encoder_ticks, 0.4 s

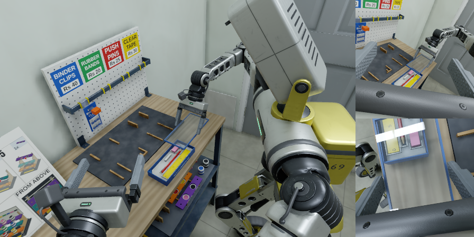R joints 86 86 -93 136 -87 56 -15, 338 -215 78, 23 46 -86, 89 -45 0, 96. L joints 53 45 -6 88 -50 88 -36, 448 221 363, 5 -100 -7, -99 -6 11, 110. Torso joints 333. Base. Camera 265 491 712, 12 -76 -63, -99 -11 -5
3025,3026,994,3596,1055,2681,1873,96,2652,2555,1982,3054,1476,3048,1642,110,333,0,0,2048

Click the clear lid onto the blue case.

3072,2781,975,3550,958,2685,2113,86,2649,2555,1983,3054,1477,3048,1641,110,334,0,0,2048
